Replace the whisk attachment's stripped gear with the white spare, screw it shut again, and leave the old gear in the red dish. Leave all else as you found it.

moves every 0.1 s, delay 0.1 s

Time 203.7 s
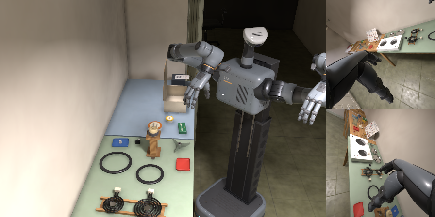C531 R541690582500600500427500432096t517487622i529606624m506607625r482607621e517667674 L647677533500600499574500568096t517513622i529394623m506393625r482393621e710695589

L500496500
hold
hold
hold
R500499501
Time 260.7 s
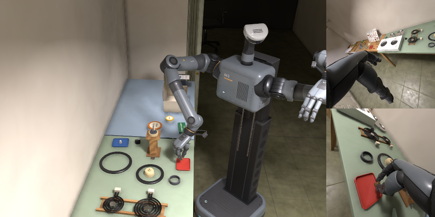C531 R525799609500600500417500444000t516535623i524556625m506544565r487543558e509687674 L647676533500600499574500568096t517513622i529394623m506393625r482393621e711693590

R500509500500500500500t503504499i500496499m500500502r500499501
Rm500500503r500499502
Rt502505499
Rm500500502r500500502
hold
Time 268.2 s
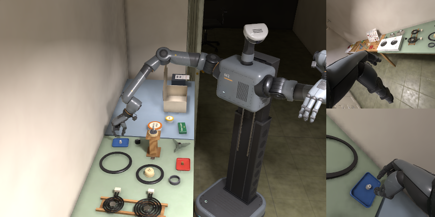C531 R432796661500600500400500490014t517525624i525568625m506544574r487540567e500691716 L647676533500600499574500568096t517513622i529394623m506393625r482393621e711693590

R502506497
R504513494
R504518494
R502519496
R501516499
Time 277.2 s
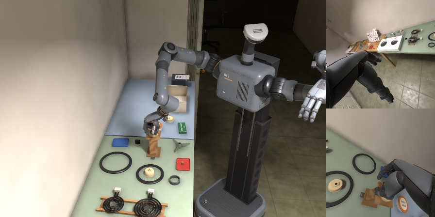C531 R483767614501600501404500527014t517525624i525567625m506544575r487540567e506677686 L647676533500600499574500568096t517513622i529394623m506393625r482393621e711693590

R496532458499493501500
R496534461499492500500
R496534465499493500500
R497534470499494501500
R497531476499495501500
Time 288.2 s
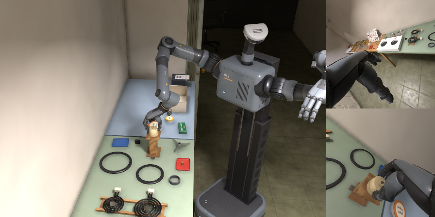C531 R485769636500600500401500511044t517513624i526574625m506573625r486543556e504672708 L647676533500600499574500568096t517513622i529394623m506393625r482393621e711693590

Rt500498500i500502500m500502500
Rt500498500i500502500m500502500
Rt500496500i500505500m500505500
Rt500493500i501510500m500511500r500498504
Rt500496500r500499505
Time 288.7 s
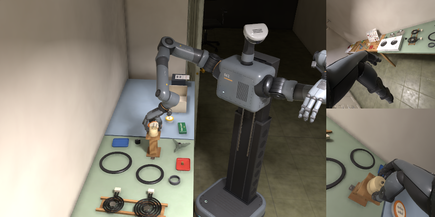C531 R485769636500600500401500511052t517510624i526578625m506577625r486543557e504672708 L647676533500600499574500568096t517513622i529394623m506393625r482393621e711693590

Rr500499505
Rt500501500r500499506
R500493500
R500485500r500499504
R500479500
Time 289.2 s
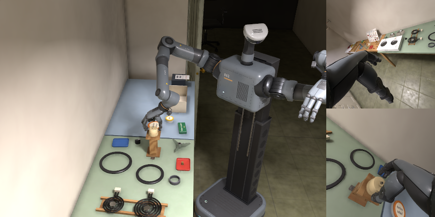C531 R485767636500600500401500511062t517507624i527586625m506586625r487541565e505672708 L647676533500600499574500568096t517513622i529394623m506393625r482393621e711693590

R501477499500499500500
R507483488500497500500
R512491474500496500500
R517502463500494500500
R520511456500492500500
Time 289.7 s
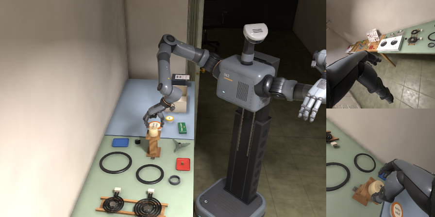C531 R489760626500600500400500505062t517507624i527586625m506586625r487541566e506669703 L647675533500600499574500568096t517513622i529394623m506393625r482393621e710693590

R521516455500491500500e502508456
R521519456500490500500e504509458
R520521458499489500500e506513460
R520522459499489501500
R520525459499489500500
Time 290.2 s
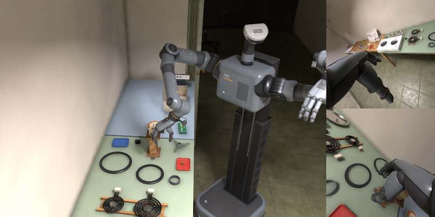C531 R501770602500600500401500485062t517507624i527586625m506586625r487541566e509676680 L647676533500600499574500568096t517513622i529394623m506393625r482393621e710693590

R519526459499489500500
R518527460500490500500
R518528462499491500500
R516528467499492500500
R512526473499493501500
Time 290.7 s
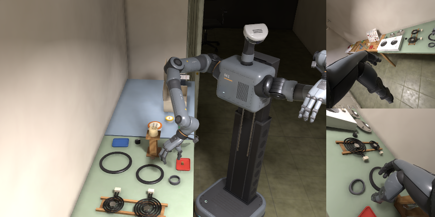C531 R511784583501600501405501469062t517507624i527586625m506586625r487541566e514686665 L647676533500600499574500568096t517513622i529394623m506393625r482393621e710693590

R509524480499494501500
R505522487499496500500
R502518493
R500513499
R499507501
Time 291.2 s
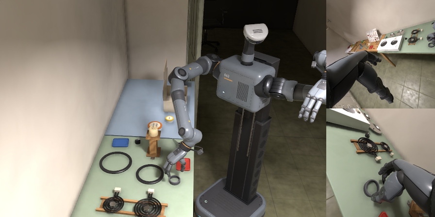C531 R515796574500600500408500462062t517507624i527586625m506586625r487541566e520697656 L647676533500600499574500568096t517513622i529394623m506393625r482393621e710693590

hold
hold
R500500500
hold
hold
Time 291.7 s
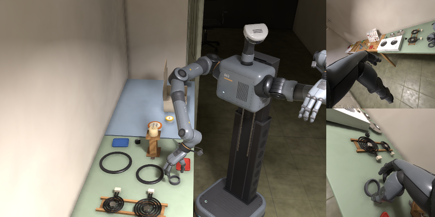C531 R515797575500600500408500462062t517507624i527586625m506586625r487541566e520699656 L647676533500600499574500568096t517513622i529394623m506393625r482393621e710693590

hold
R500507501t500496500i500504500m500504500
R500515501
R500519501
R500520500
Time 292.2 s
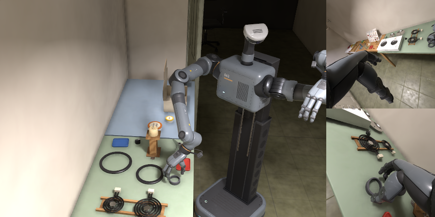C531 R515803575500600500408500462069t517504624i527589625m506589625r487541566e521702655 L647676533500600499574500568096t517513622i529394623m506393625r482393621e710693590

R500516500
R500510500
R500505500
hold
hold
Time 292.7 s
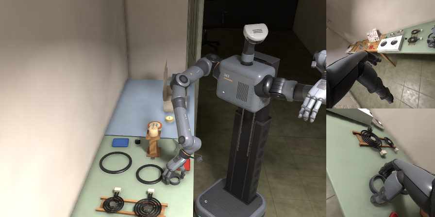C531 R515808575500600500408500462070t517504624i527590625m506590625r487541566e522706654 L647676533500600499574500568096t517513622i529394623m506393625r482393621e710693590

hold
R500500500
hold
hold
Rt500503500i500496500m500495500
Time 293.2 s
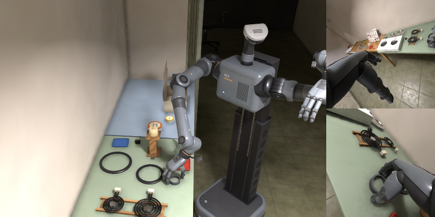C531 R515808575500600500408500462070t517504624i527590625m506590625r487541566e522706654 L647676533500600499574500568096t517513622i529394623m506393625r482393621e710693590

hold
Rt500503500i500496500m500495500
Rt500503500i500496500m500495500
Rt500503500i500496500m500495500
Rt500503500i500496500m500495500
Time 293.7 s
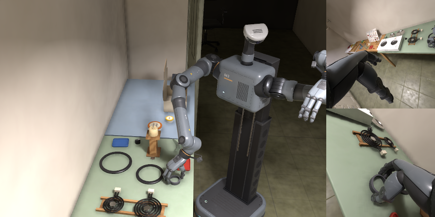C531 R515808575500600500408500462060t517507624i527584625m506583625r487541566e522706654 L647676533500600499574500568096t517513622i529394623m506393625r482393621e710693590

Rt500503500i500495500m500495500
Rt500499500i500495500m500499500
Ri500495500m500501500
Rt500503500i500499500m500498500
Rt501511499i500498499m500495499r500500498
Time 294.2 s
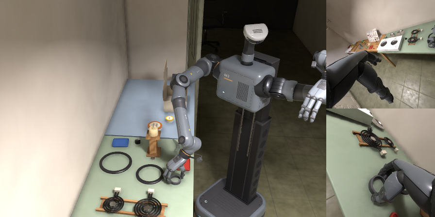C531 R515808575500600500408500462057t517506624i526579625m506580625r487541566e522706654 L647676533500600499574500568096t517513622i529394623m506393625r482393621e710693590

Rt501517499i500495499m500492498r500500497
R500496501t501517499i500493499
R500488502t501517498i499491499m500490498r500500497
R497480506r500500497
R493474514
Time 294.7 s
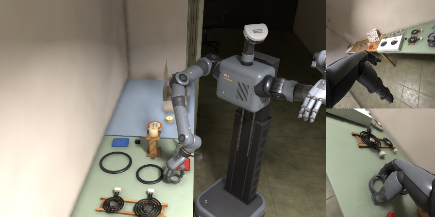C531 R515804575500600500408500462053t517510624i527579624m506579624r487541563e521704655 L647676533500600499574500568096t517513622i529394623m506393625r482393621e710693590

R490470523r500500497
R487467529
R485466532
R484466534r500501498
R484467535
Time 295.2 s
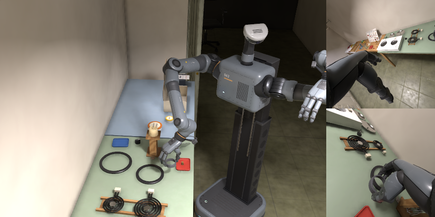C531 R507785591500600499408500462053t517510623i526579624m506579624r487541559e510685671 L647676533500600499574500568096t517513622i529394623m506393625r482393621e710693590

R484468535
R483468536r500501498
R483468536
R483470537
R483471537e500481545
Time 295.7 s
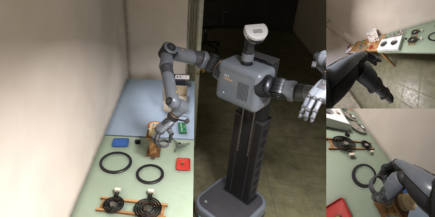C531 R498769608500600499408500462053t517510623i526579624m506579624r486542556e506674690 L647676533500600499574500568096t517513622i529394623m506393625r482393621e710693590

R483473538
R482475538
R483480535
R485485533
R488494527
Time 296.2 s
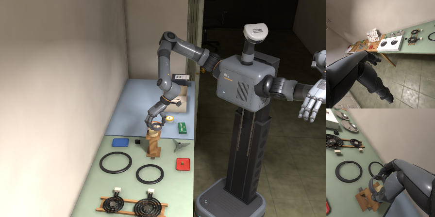C531 R489756629500600499408500462053t517510623i526579624m506579624r486542556e507667716 L647676533500600499574500568096t517513622i529394623m506393625r482393621e711693590

R490505520
R494511512
R498511504
R499508500
hold
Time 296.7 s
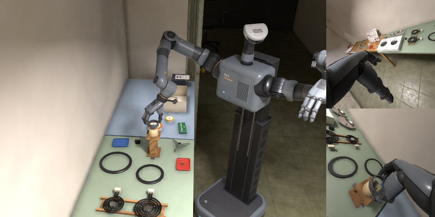C531 R485759636500600500408500462053t517510623i526579624m506579624r486542556e508669726 L647676533500600499574500568096t517513622i529394623m506393625r482393621e711693590

R500501500
hold
hold
hold
hold
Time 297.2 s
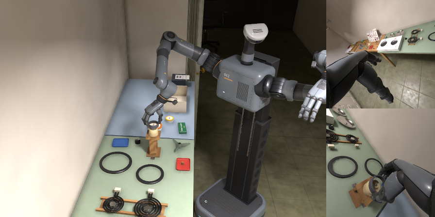C531 R485760636500600500408500462053t517510623i526579624m506579624r486542556e508670725 L647676533500600499574500568096t517513622i529394623m506393625r482393621e711693590

R500502500
R500504500
R499506500
R499505499
R499505499
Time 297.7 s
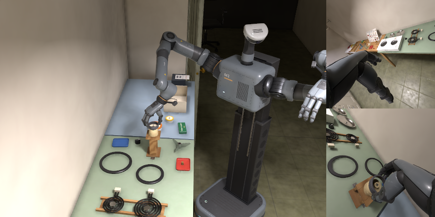C531 R485762636500600500408500462053t517510623i526579624m506579624r486542556e508670724 L647676533500600499574500568096t517513622i529394623m506393625r482393621e711693590

R500505500
R500505500t500517499
R500505500e500498495
R500505500
R500505500
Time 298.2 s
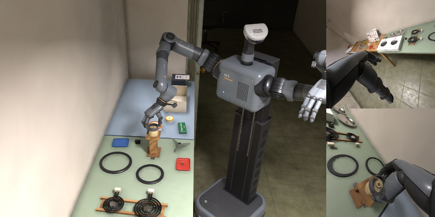C531 R485765636500600500408500462053t516509624i526579624m506579624r486542556e507670722 L647676533500600499574500568096t517513622i529394623m506393625r482393621e711693590

R500505500
R500506500
R500506501
R500505500
R500505500
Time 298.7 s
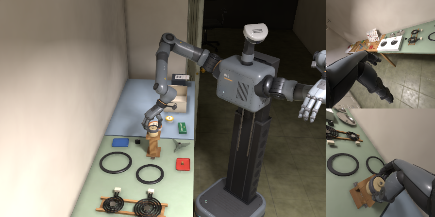C531 R485768636500600500407500462053t516509624i526579624m506579624r486542556e506671721 L647676533500600499574500568096t517513622i529394623m506393625r482393621e710693590

R500505500
R500505500
R500505500
R500505501
R500505501
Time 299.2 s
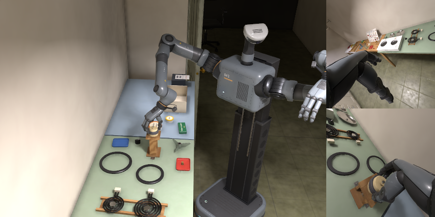C531 R485771636500600500408500462053t516509624i526579624m506579624r486542556e506672720 L647676533500600499574500568096t517513622i529394623m506393625r482393621e710693590

R500505500
R500504500
R500504500
R500500500t502517498
hold
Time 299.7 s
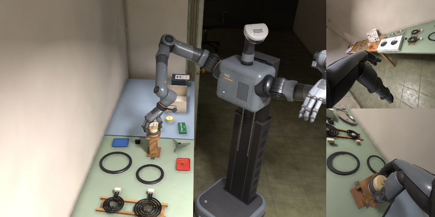C531 R485772636500600499407500462053t516509624i526579624m506579624r486542556e505673719 L647676533500600499574500568096t517513622i529394623m506393625r482393621e710693590

hold
hold
hold
hold
R500501501500511500500t503521498i499491499m500490498
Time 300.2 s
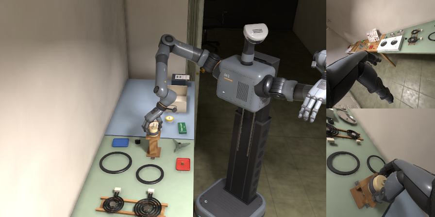C531 R485772636500600500408500462053t516509623i526579624m506579624r486542556e505673719 L647676533500600499574500568096t517513622i529394623m506393625r482393621e710693590

R500501501500524500500t503527497i499488499m500487497
R500501500500537500500t503528496i499487498m500486496
R500501500500548499500
R500502500500553499500e497508456
R500502500501553500500
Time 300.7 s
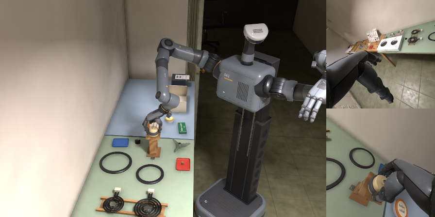C531 R485772636500600499406501533052t517510624i526578624m506578624r486542556e504675702 L647676533500600499574500568096t517513622i529394623m506393625r482393621e711693590

R501501500501554500500
R501501500500553500500
R500502500500554500500
R500501500500553499500
R501501500499553499500
